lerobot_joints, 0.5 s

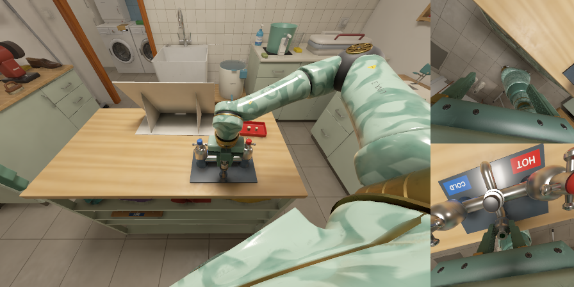R joints 107 47 -119 124 -119 81 -97, 382 -201 94, 0 0 -100, -51 -86 0, 29. L joints 102 63 -76 114 150 -134 103, 413 303 281, 0 0 -100, 0 -100 0, 110. Torso joints 352. Base. Head -27 48. Camera 131 -36 537, 59 -30 -75, -45 -89 0
{"right_j1.pos": 106.6, "right_j2.pos": 47.3, "right_j3.pos": -118.6, "right_j4.pos": 123.9, "right_j5.pos": -119.1, "right_j6.pos": 81.1, "right_j7.pos": -96.8, "right_grip.pos": 26, "left_j1.pos": 101.9, "left_j2.pos": 62.9, "left_j3.pos": -76.4, "left_j4.pos": 114.3, "left_j5.pos": 150.3, "left_j6.pos": -134.3, "left_j7.pos": 103.1, "left_grip.pos": 100, "t1.pos": 352.4, "forward.pos": 0.0, "left.pos": 0.0, "turn_left.pos": 0.0, "pan.pos": -26.9, "tilt.pos": 48.2}

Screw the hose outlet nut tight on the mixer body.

{"right_j1.pos": 100.7, "right_j2.pos": 49.1, "right_j3.pos": -111.3, "right_j4.pos": 123.6, "right_j5.pos": -122.8, "right_j6.pos": 87.1, "right_j7.pos": -37.6, "right_grip.pos": 0, "left_j1.pos": 102.0, "left_j2.pos": 62.9, "left_j3.pos": -76.4, "left_j4.pos": 114.2, "left_j5.pos": 150.4, "left_j6.pos": -134.4, "left_j7.pos": 103.1, "left_grip.pos": 100, "t1.pos": 351.7, "forward.pos": 0.0, "left.pos": 0.2, "turn_left.pos": 0.0, "pan.pos": -26.9, "tilt.pos": 48.2}
